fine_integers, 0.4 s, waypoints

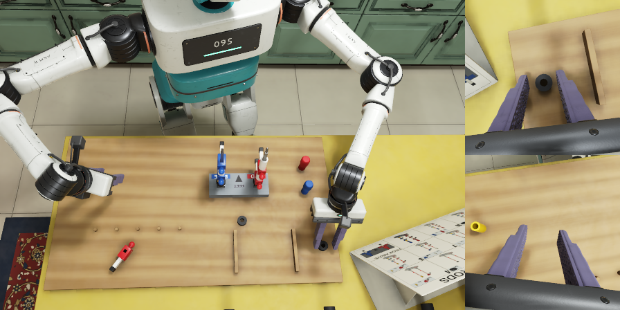R 308 -367 145, -36 26 -90, 58 81 1, 46. L 647 150 47, 38 -14 -92, -34 -94 1, 42. Base. Camera 766 -221 1103, -39 18 -90, 32 95 5
30761,-36720,14490,-8184,-25712,-2050,4642,64726,15008,4654,29582,-5128,6217,4218,0,0,0

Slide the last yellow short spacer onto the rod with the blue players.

23188,-45441,10064,-8210,-26066,-1765,4642,64716,15027,4674,29596,-5127,6214,4218,8,-15,-3
